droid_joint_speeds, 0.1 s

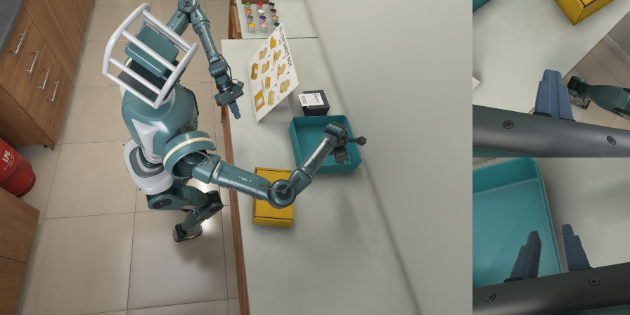R joints 82 51 -72 76 64 -83 45, 619 -392 162, 38 -17 -91, -38 -93 2, 28. L joints 112 32 -105 132 84 -41 29, 326 -39 188, 15 -60 -78, -97 -22 -2, 0. Torso joints 348. Base. Camera -69 -674 1142, 27 41 -87, 89 -46 6

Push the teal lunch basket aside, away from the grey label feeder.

[-0.22, -0.05, -0.03, -0.07, -0.11, 0.23, 0.05, 0.75, 0.00, 0.00, 0.00, 0.01, -0.01, 0.00, 0.01, 1.00, 0.001, 0.000, 0.000, 0.00]
